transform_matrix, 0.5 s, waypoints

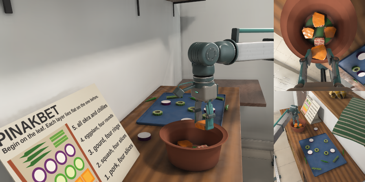R 748 -485 122, 0 0 -100, -62 -79 0, 44. Base. Camera 1489 -303 447, -84 -48 -26, -48 87 -8
matrix: 0.788 -0.616 -0.003 0.748 -0.616 -0.788 0.004 -0.485 -0.005 -0.001 -1.000 0.122; gripper: 0.044
base: 0.000 0.000 0.000

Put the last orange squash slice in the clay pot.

matrix: 0.788 -0.616 0.004 0.749 -0.616 -0.788 -0.002 -0.486 0.004 -0.001 -1.000 0.045; gripper: 0.041
